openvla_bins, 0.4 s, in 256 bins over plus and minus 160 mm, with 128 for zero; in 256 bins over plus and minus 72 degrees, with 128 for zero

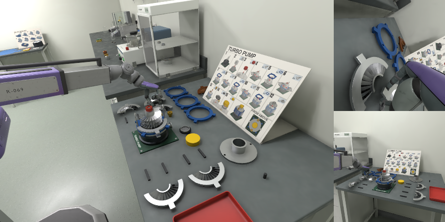R -58 -43 989, 25 95 17, 92 -29 27, 10, tips 15 28 122, 15 69 123, 6 37 87, -8 31 78, -19 32 71. Base. Camera 516, -11 -84 -54

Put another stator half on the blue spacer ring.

128 131 130 128 128 128 16 128 130 128 128 127 128 128 128 128 128 128 128 128 128 128 128 128 128
